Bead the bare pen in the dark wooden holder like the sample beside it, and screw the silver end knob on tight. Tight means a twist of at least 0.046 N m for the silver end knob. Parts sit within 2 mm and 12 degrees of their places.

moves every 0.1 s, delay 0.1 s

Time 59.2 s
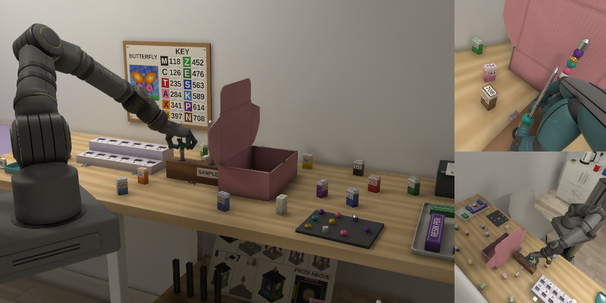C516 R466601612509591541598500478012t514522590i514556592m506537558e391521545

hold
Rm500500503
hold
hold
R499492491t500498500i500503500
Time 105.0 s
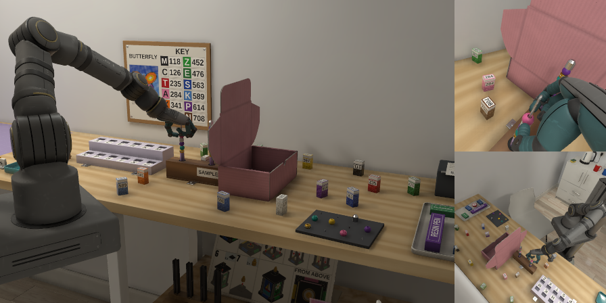C516 R466592612510591541597500478013t514522591i514557591m505536562e390516541

R496484470500506501500
R495487462499512501500
R496496460499519501500
R497502461499523501500
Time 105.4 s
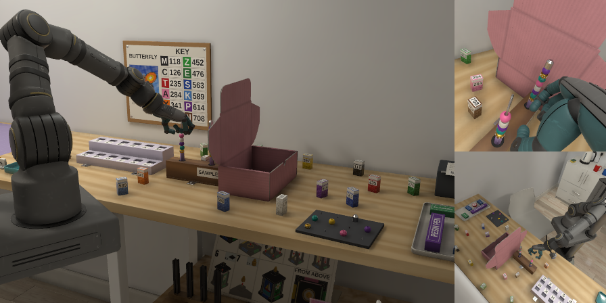C516 R464588604512591541596500471014t514521591i514558591m505536562e388513536

R498507463499526501500
R499509464499527501500
R500510464498527501500
R502510461498527501500
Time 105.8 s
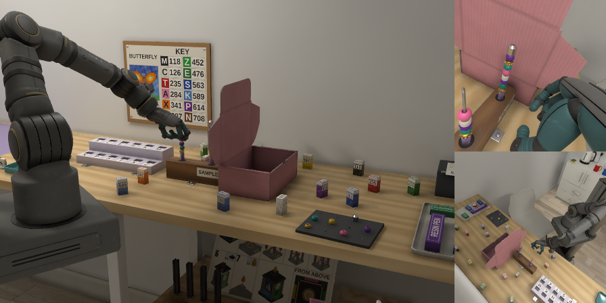C516 R464590591522591535583501445014t514521591i514558591m505536562e382514535

R506509455499527501500e496504503
R512507448499526500500e500500501
R520504440499523500500
R528501436499519500500
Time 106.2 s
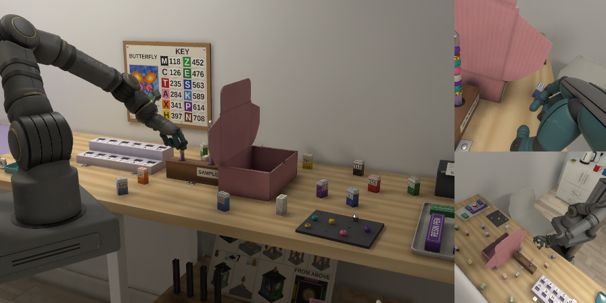C516 R466592579529592528568501426014t514521591i514558591m505536562e381515535

R535496434
R540493434500506499500
R545492436
R549493438501499499500
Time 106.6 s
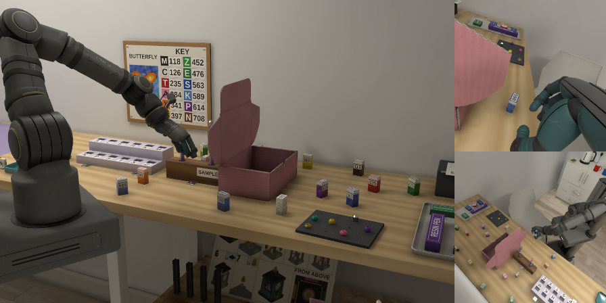C516 R477591557533591524558501418014t514521591i514558591m505536562e385511532

R554497443
R558501447
R562506454500500499500
R566511459500501499500
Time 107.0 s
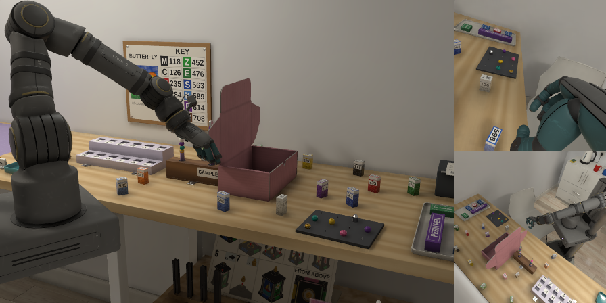C516 R491590542533591525559501419014t514521591i514558591m505536562e392508532

R568516466500503498500
R570521471500504499500
R571525477500505499500
R572528481501506499500
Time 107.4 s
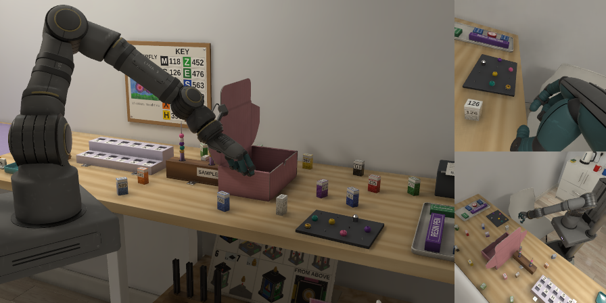C516 R514596531534591523556500417014t514521591i514558591m505536562e415512538

R572531484501506500500
R571532486501506500500
R567534487501506500500
R561534488501506500500
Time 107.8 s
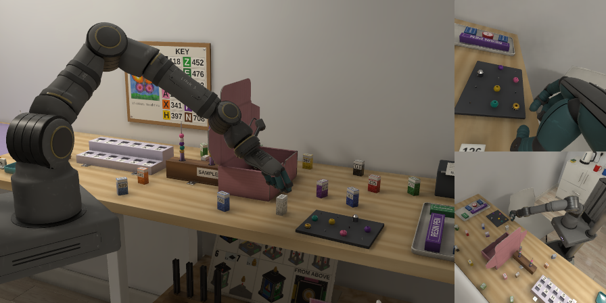C516 R535604526536591521550500414014t514521591i514558591m505536562e435523539

R544533491
R527530495
R512522499
hold
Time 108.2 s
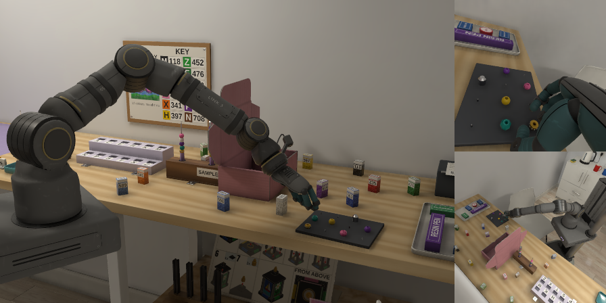C516 R546614524537591520547501412014t514521591i514558591m505536562e446533538

hold
R500502500
hold
hold
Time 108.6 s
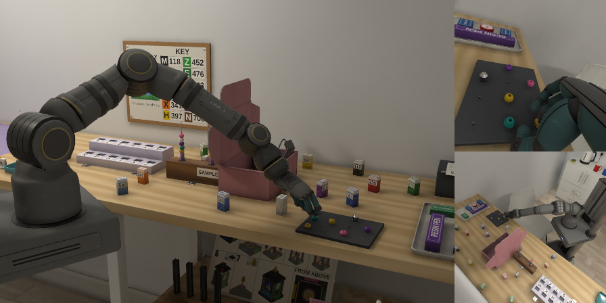C516 R546615524537591520547501412014t514521591i514558591m505536562e447534538

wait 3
R500500501
hold
hold
R506504503
R511508506500501499500
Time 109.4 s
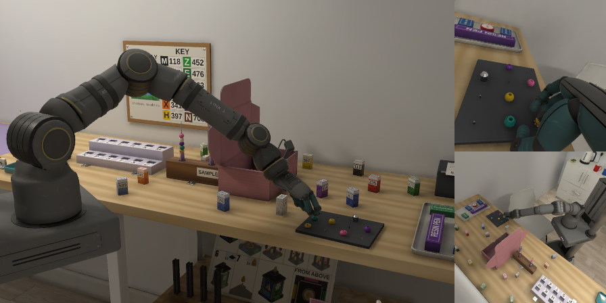C516 R547615524537591520547501412014t514521591i514558591m505536562e447535538

R514512508
R513514507
R509514505
R505514502
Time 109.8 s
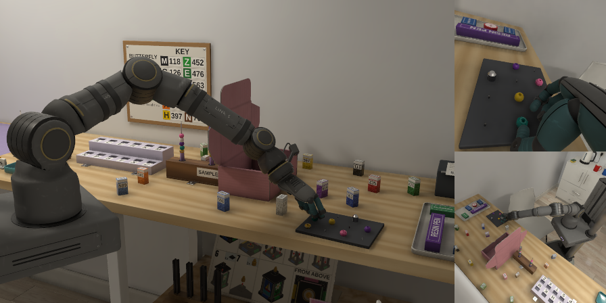C516 R550619526538590520546500411014t514521591i514558591m505536562e450540539

R502510501
hold
hold
Rt500503500i500497500
